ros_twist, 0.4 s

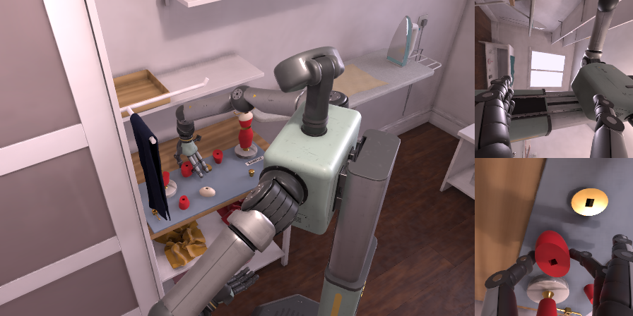R 691 -267 789, 1 10 -99, -100 5 0, 47, tips 0 -34 145, 23 93 137, 0 30 146, -23 94 137. L 196 140 865, -32 -90 30, 19 25 95, 126, tips 0 76 145, 23 -74 147, 0 -74 147, -23 -74 147. Base. Camera -186 874 2004, 37 -68 -63, -89 -46 -2

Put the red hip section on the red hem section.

right_twist: {linear: {x: 0.001, y: 0.000, z: 0.002}, angular: {x: 0.00, y: 0.00, z: 0.00}}
right_gripper: {position: 0.032}
right_thumb: {thumb_x: 0.000, thumb_y: 0.000, thumb_z: 0.000}
right_index: {index_x: 0.000, index_y: -0.017, index_z: 0.012}
right_middle: {middle_x: 0.000, middle_y: 0.000, middle_z: 0.000}
right_ring: {ring_x: 0.000, ring_y: -0.011, ring_z: 0.006}
left_twist: {linear: {x: 0.000, y: 0.000, z: 0.000}, angular: {x: 0.00, y: 0.00, z: 0.00}}
left_gripper: {position: 0.126}
left_thumb: {thumb_x: 0.000, thumb_y: 0.000, thumb_z: 0.000}
left_index: {index_x: 0.000, index_y: 0.000, index_z: 0.000}
left_middle: {middle_x: 0.000, middle_y: 0.000, middle_z: 0.000}
left_ring: {ring_x: 0.000, ring_y: 0.000, ring_z: 0.000}
cmd_vel: {linear: {x: 0.000, y: 0.000}, angular: {z: 0.000}}
